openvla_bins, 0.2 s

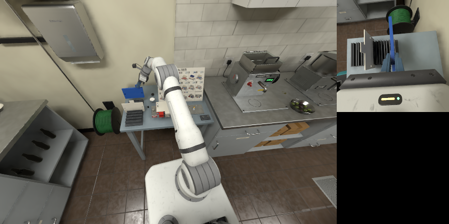R -253 -216 921, -56 57 60, -11 -77 63, 10. Base. Camera 1620, 0 -64 -77

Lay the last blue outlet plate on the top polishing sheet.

138 105 100 130 129 127 0 128 128 128
